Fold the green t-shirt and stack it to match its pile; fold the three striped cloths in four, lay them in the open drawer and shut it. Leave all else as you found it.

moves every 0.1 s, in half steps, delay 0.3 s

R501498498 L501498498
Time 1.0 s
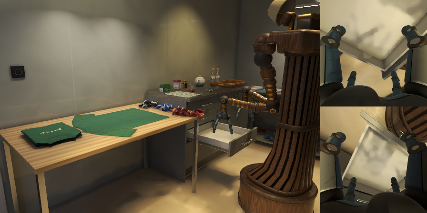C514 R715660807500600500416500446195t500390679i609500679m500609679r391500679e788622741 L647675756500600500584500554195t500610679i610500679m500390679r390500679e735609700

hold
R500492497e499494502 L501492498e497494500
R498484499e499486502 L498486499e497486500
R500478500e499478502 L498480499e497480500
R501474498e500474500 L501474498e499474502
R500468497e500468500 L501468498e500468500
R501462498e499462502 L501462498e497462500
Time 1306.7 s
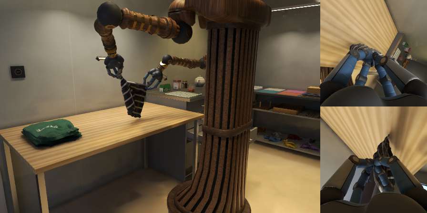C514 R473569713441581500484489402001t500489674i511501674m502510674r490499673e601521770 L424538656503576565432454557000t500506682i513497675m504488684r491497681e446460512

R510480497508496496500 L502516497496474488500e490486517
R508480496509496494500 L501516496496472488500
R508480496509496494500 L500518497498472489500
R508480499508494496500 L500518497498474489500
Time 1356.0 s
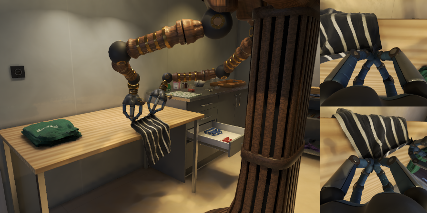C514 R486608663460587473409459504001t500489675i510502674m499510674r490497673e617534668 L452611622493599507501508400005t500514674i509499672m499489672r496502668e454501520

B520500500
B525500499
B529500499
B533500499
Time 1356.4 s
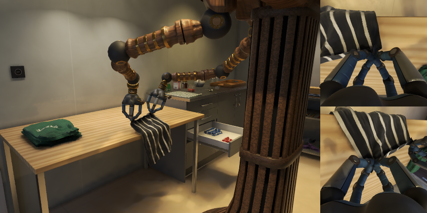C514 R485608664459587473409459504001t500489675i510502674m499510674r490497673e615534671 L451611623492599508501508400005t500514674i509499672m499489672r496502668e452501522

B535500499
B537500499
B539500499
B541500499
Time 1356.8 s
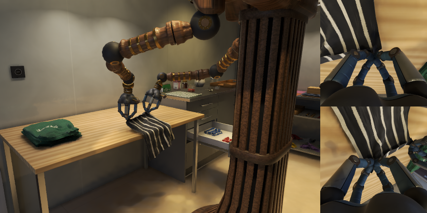C514 R475608674460587473409459505001t500489675i510502674m499510674r490497673e606534679 L441611634493599508501508400005t500514674i509499672m499489672r496502668e443501531

B540500499
B539500500
B537500500
B534500499
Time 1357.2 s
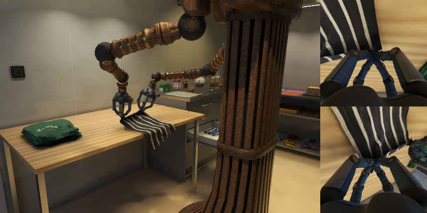C514 R463608687459587474409459505001t500489675i510502674m499510674r490497673e594534692 L429611646493599508500508400005t500514674i509499672m499489672r496502668e430501544

B530500499
B526500499
B522500499
B517500500
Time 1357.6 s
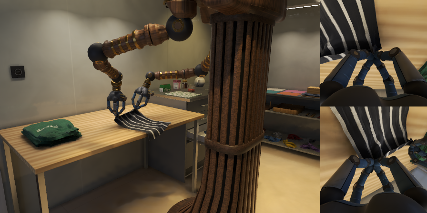C514 R451608699460588473409459505001t500489675i510502674m499510674r490497673e583534703 L417611658493599507500508400005t500514674i509499672m499489672r496502668e418501556

B511500500
B505500500
hold
hold
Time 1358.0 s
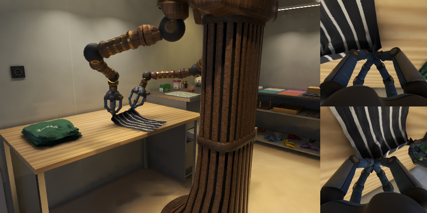C514 R444608706459588474409459505001t500489675i510502674m499510674r490497673e576534710 L410611666493599507500507400005t500514674i509499672m499489672r496502668e411501563

hold
hold
hold
hold
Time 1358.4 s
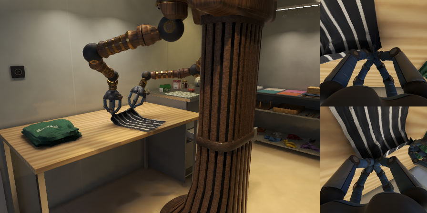C514 R443608707459587474409459505001t500489675i510502674m499510674r490497673e575534711 L409611666493599508500508400005t500514674i509499672m499489672r496502668e410501564

hold
hold
hold
R499498502 L491494509
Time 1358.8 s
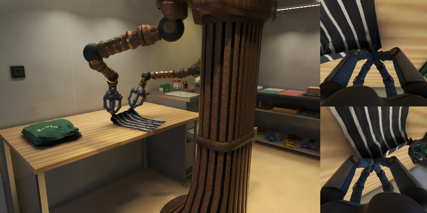C514 R443608707459587474409459505001t500489675i510502674m499510674r490497673e575534711 L409611667493599507500508400005t500514674i509499672m499489672r496502668e410501564

R494498505498500499500 L479490519498500499500
R490498507498498496500 L477490523497498498500
R490496507498498496500 L478490524
R493496507 L477488523498500499500
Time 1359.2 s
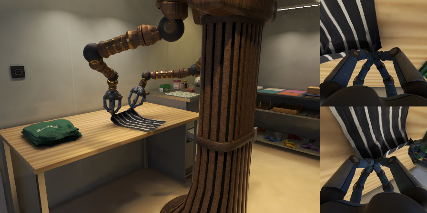C514 R443608707459587474409459505001t500489675i510502674m499510674r490497673e575534711 L409611667493599508500508400005t500514674i509499672m499489672r496502668e411501565

R497496505498498499500 L480486518497500498500
R506492495496498495500 L498484503495500497500
R518486486493498493500 L516484487495500494500e502492511
R521482481491498491500 L522484479493500493500
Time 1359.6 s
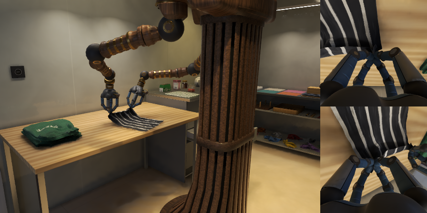C514 R441608709462588472408461505001t500489675i510502674m499510674r490497673e570532711 L403609672494600506501506400005t500514674i509499672m499489672r496502668e412501571

R521482481491498491500 L523484477491500491500
R521484481491496491500 L525484479491500491500
R523484482491496491500 L523484477491500491500
R525488479491498491500 L526488477491500491500
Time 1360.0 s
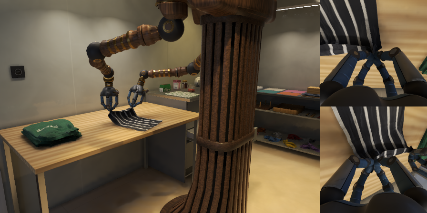C514 R443606707466588467406466505001t500489675i510502674m499510674r490497673e570530712 L404606671499600501501501400005t500514674i509499672m499489672r496502668e412499572

R529492474491498491500e498494503 L529494474491500491500
R531492470491496491500 L532496472490500490500
R530492472493496493500 L532496472491500491500e502502504
R531496473491496491500 L532496472491500491500e502504501
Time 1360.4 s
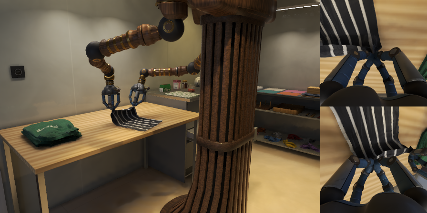C514 R448603703472588461404472505001t500489675i510502674m499510674r490497673e571530712 L409603667505600495501495400005t500514674i509499672m499489672r496502668e412499571

R531494473491498491500 L531496470491500491500e502506504
R530498472491498491500 L530500472491500491500e503508502
R529502474493498493500 L529502474493500493500e503510502
R529504474495498494500 L529506474493500493500e503512502
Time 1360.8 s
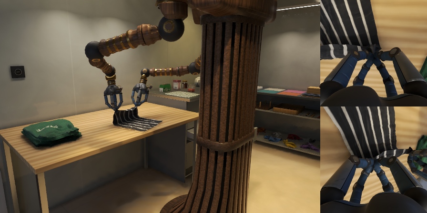C514 R455602696479587455402478504001t500489675i510502674m499510674r490497673e573530713 L417602660512599488500488401005t500514674i509499672m499489672r496502668e411499569

R527504475495498494500 L529506474493500493500
R529504474493496493500 L529504474493500493500
R526504474493496493500 L526504477495500494500
R516502484 L516502484
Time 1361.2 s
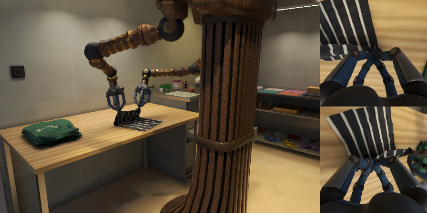C514 R461602691484585451401483504001t500489675i510502674m499510674r490497673e576532713 L422603655517597483500483401005t500514674i509499672m499489672r496502668e411500567

L506498495498500499500
L501498498
L500498500498500499500
hold
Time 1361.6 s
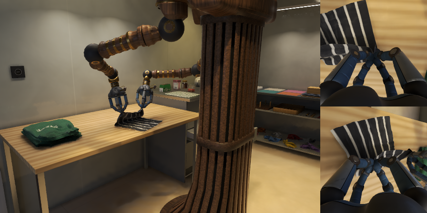C514 R466603686489584447401488502001t500489675i510502674m499510674r490497673e578534712 L428604649522595479499479402005t500514674i509499672m499489672r496502668e411502565

L503498500
hold
hold
L502498497
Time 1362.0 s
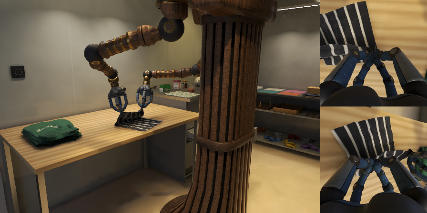C514 R467603686489584446401488502001t500489675i510502674m499510674r490497673e578534712 L428604649522595478499478402005t500514674i509499672m499489672r496502668e411502566

hold
hold
hold
hold
R512502496499500502500 L513502495502498501500
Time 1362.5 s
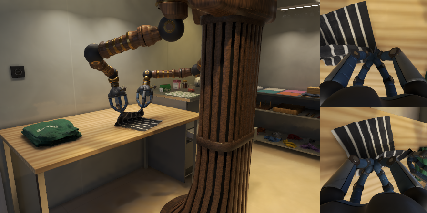C514 R467603686489584446401488502001t500489675i510502674m499510674r490497673e578534712 L428604649522595478499478402005t500514674i509499672m499489672r496502668e411502566

R521508495499498504500 L526506491502496501500
R525510493499496504500 L530506489502496501500e501506496
R525508493499496504500 L530504489502496501500e500502497
R523508495499498504500 L527504490502494501500
R523510495499498504500 L527506490
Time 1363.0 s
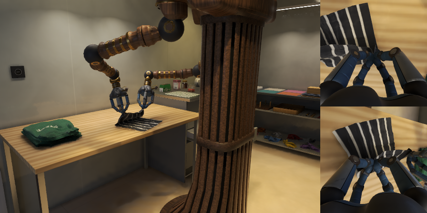C514 R469604685488583446401486501001t500489675i510502674m499510674r490497673e581535712 L432605648522595479501479402005t500514674i509499672m499489672r496502668e411503564

R523510495499496504500e520506497 L528506488502496501500
R525508493499496504500e518504498 L530506489502496501500
R523508495499496504500 L527506490502496501500
R523510495499498504500 L527506490502494501500
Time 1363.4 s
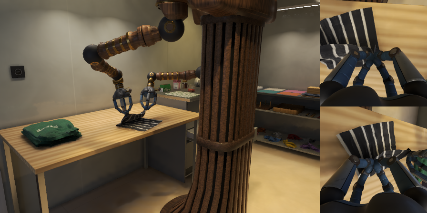C514 R474607684486583445402483499001t500489675i510502674m499510674r490497673e587538710 L438607646522596481504480402005t500514674i509499672m499489672r496502668e410503562

R523510495499498504500 L527508490502494501500
R522512496499496504500 L527512490500496503500
R521514495498496506500 L527516490500496503500
R522514496498496506500 L529516491503494502500
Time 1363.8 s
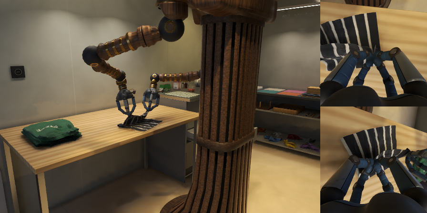C514 R479609683484582445402479497001t500489675i510502674m499510674r490497673e593540709 L443608645521596483508481402005t500514674i509499672m499489672r496502668e410505560

R521514498498496506500 L529514491503494502500e503508500
R520514497497496505500 L527514490502494504500
R521514495497496505500 L526514491502494504500
R522514496498496506500 L529516491502496501500
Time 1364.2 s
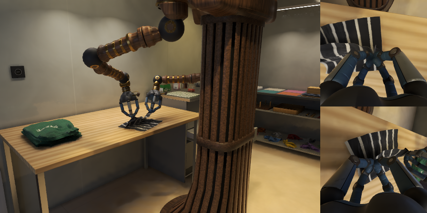C514 R484612683482580443404474494001t500489675i510502674m499510674r490497673e599544707 L450612643520597485513483402005t500514674i509499672m499489672r496502668e411508558

R522514496498496506500 L527514490503496502500
R522514496498496506500 L527514490503494502500
R521516495497498508500 L524516490504494505500
R518516496497498510500 L523518489504496508500
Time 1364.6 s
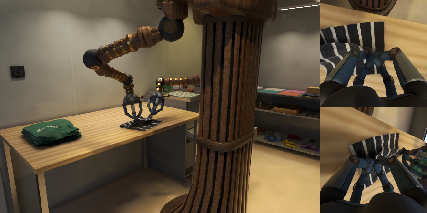C514 R488616682480578441405470492001t500489675i510502674m499510674r490497673e603546704 L456616641518598487517484403005t500514674i509499672m499489672r496502668e411509558

R515516496497498510500 L523518489504496508500
R515516496497500510500 L521518491505496506500
R511510495 L512510494e502504504
hold
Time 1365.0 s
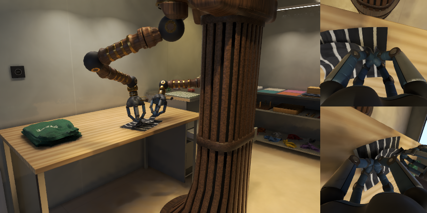C514 R492619682476575439408463490001t500489675i510501674m499510674r490497674e609550701 L461620639514599491521488403005t500514674i509499672m499489672r496502668e412512557

hold
R500498500
Re494492508
hold
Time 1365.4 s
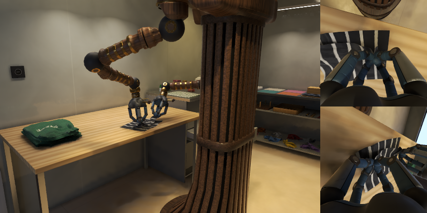C514 R494621681473574438409460491001t500489675i510501674m499510674r490497674e612553698 L463622639512599493523490403005t500514674i509499672m499489672r496502668e412513556

hold
L500500497
hold
hold
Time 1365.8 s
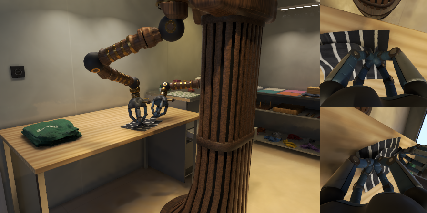C514 R494621681474574438409460491001t500489675i510501674m499510674r490497674e612552699 L463622639512599493523490403005t500514674i509499672m499489672r496502668e412513556

hold
R505500496500500503500 L507502493500498503500
R507502493499500504500 L514504490504498505500
R509504494498500506500 L517506490504498505500
R509504494500500507500 L516506492504498505500
R509504494501500506500 L514506490504500505500
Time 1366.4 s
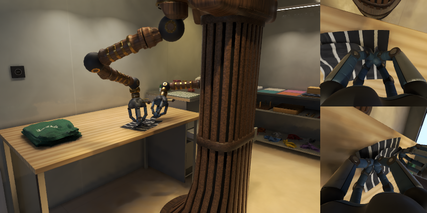C514 R494621681473574438409459491001t500489675i510501674m499510674r490497674e613552698 L463622638511599493524490403005t500514674i509499672m499489672r496502668e413513556

R507504493499500504500 L514506490504500505500
R507504493499500504500 L514508490504498505500
R508504496499500504500 L514508490503498507500
R508504496499500504500 L514508490503498507500
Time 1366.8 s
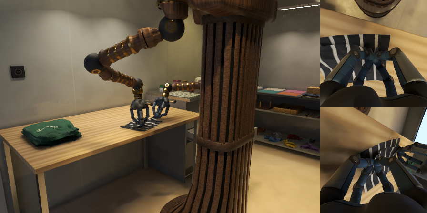C514 R496623680470572438411455491001t500489675i510501674m499509674r490497674e616554695 L466624637507600496525494403005t500514674i509499672m499489672r496502668e413515555

R508504496499500504500 L514508490502498504500
R509504494500500507500 L511508491502498504500
R509504494 L511508491504500505500
L509504494e501500506
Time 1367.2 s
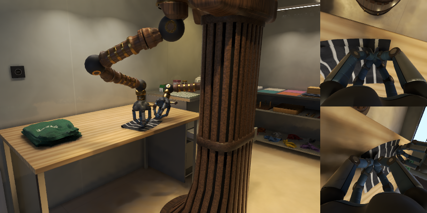C514 R497624680467571438413452492001t500489675i510501674m499509674r490497674e619556693 L469626635503600498526498404005t500514674i509499672m499489672r496502668e414517555

L504500498
hold
hold
hold
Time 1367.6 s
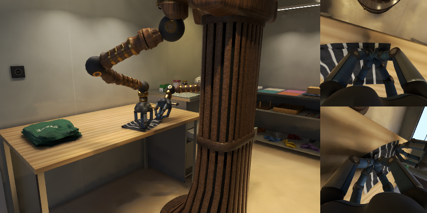C514 R499625679465570438414449492001t500489675i510501674m499509674r490497674e621557691 L471628634500600500527500404005t500514674i509499672m499489672r496502668e414518555

R505498496 L505500493
R506500495 L510502493
R507502493 L512504494
R507502493 L510504493t500481487i475501480m501527479r519498485
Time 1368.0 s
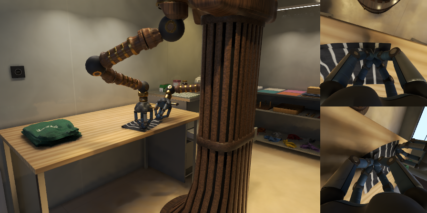C514 R498625679465570437414450492001t500489675i510501674m499509674r490497674e621557691 L471628634500600500527500404005t500514674i509499672m499489672r496502668e414518556

R505500496 L507502493t500486491i481501487m501520486r513498491
L503502495t500489493i485501490m501517489r509498494
L501502496t500493496i492501495m501510494r503498499
L502500494t500503502i505501503m501497502r490498506
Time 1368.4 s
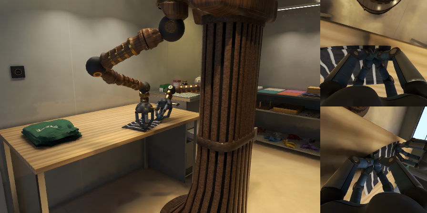C514 R500625678465570438414450492001t500489675i510501674m499509674r490497674e622557690 L473629633500600500527500404005t500514674i509499672m499489672r496502668e415519555

L503498492t500511504i516501506m501486505r480498509
L501498491t500511504i516501506m501487505r481498509
Lt500511503i517500505m501486504r483499506
L502500494t500504501i507500502m500494502r493500502
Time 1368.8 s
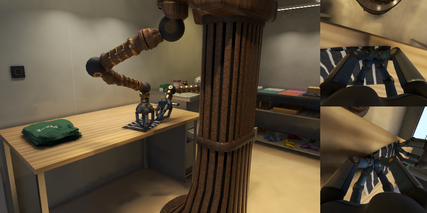C514 R500625678465570437414450492001t500489675i510501674m499509674r490497674e622557690 L474629632500600500527500404008t500515675i510499673m499488674r494502670e415520555

L503500492t500505500i507500501m500493501r492500501
L503498492t500502500i502500500m500497500r497500500
L502498494t500506500i507500500m500494500r493500500
L500500493t500503500i504500500m500497500r497500500
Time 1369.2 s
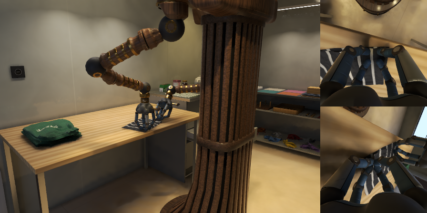C514 R500625678465570437414450492001t500489675i510501674m499509674r490497674e622557690 L474629631500600500527500404035t500528679i528500679m500473679r474500678e415520554

L500500493t500506500i506500500m500494500r494500500
L503498492t500503500i503500500m500497500r497500500
L503498492t500506500i505500500m500494500r494500500
L502500494t500504500
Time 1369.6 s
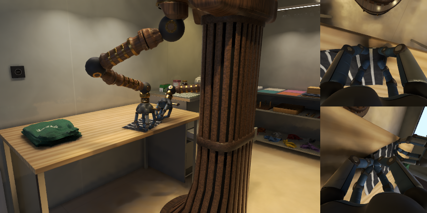C514 R500625678465570437414450492001t500489675i510501674m499509674r490497674e622557690 L474629630500600500527500404044t500532679i532500678m500468679r468500678e415520553

L501500496
hold
hold
R500500497m501467473 L501502498
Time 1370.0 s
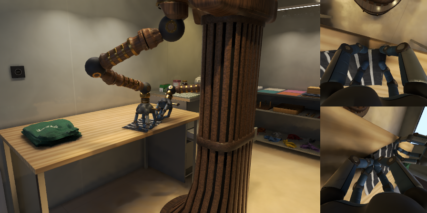C514 R500625678465570437414450492001t500489675i510501674m499509674r490497674e622557690 L475629628500600500527500404055t500538679i537500678m500463679r463500678e415520552

R500502497t500516489i477499483m501476482r523503483 L501504498
R501500498t500501498i496499497m501495497r505503497
Rt500491503i510499504m501510504r491503504 Lr499500501
R503496500t500487504i515499505m500516505r485504505
